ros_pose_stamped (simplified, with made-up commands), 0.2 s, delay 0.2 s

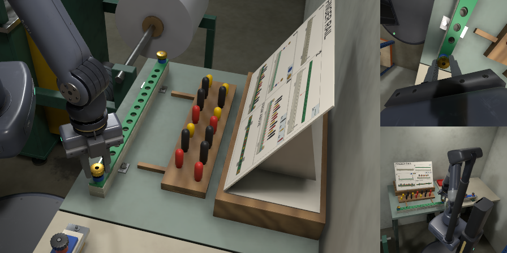R 325 -183 72, 0 -1 -100, 97 26 0, 28. Base. Camera 389 -804 745, 15 72 -67, 99 -16 4
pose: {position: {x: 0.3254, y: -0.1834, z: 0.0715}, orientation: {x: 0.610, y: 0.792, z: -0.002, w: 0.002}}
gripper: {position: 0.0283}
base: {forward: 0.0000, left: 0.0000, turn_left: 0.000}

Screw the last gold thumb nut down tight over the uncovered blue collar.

pose: {position: {x: 0.3248, y: -0.1831, z: 0.0702}, orientation: {x: 0.891, y: 0.454, z: 0.002, w: 0.005}}
gripper: {position: 0.0153}
base: {forward: -0.0002, left: 0.0000, turn_left: 0.000}
